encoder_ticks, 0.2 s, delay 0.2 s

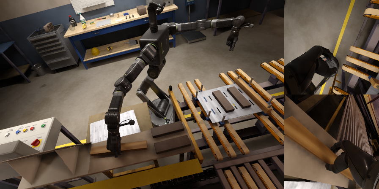R joints 129 107 -101 43 54 -72 -6, 74 -898 271, -26 5 -96, 45 -88 -17, 41, tips 15 19 124, 24 74 125, 6 74 125, -10 41 62, -21 40 56. L joints 85 27 -66 48 76 -103 108, 605 235 311, -3 -65 -76, 2 -76 65, 28, tips 15 -26 124, 24 -68 125, 6 -68 125, -10 -40 66, -21 -39 59. Torso joints 379. Base. Camera 491 -1105 1065, -41 58 -70, 89 41 -18
3518,3262,896,2537,2660,1233,1977,41,15,19,124,24,74,125,6,74,125,-10,41,62,-21,40,56,3011,2360,1292,2598,2914,876,3282,28,15,-26,124,24,-68,125,6,-68,125,-10,-40,66,-21,-39,59,379,0,0,2048

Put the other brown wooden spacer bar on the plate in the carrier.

3507,3326,930,2654,2628,1250,2021,26,17,40,119,22,64,123,6,62,122,-10,41,58,-21,41,53,3011,2360,1292,2598,2915,876,3281,28,15,-26,124,24,-69,125,6,-68,125,-10,-40,66,-21,-39,59,379,0,0,2048
